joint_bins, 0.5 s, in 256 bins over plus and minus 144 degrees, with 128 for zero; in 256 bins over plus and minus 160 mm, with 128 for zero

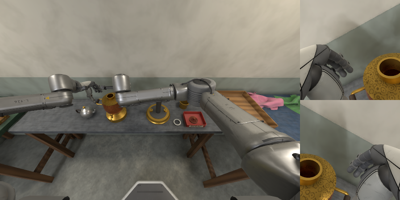R joints 76 14 -80 95 32 -82 103, 638 179 206, 8 16 -98, 100 0 8, 75, tips 11 5 134, 25 96 136, 6 96 136, -12 97 131. L joints 54 84 -74 119 40 -39 78, 635 348 205, 7 -18 -98, -100 0 -8, 74, tips 11 -6 134, 25 -96 136, 6 -97 136, -11 -97 131. Torso joints 704. Base. Head 0 46. Camera 137 3 683, 69 0 -72, 0 -100 0

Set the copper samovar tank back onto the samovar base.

126 127 127 127 126 130 128 183 128 128 128 128 128 128 128 128 128 128 128 128 125 126 128 127 125 128 130 183 128 128 128 128 128 128 128 128 128 128 128 128 128 128 128 128 128 128
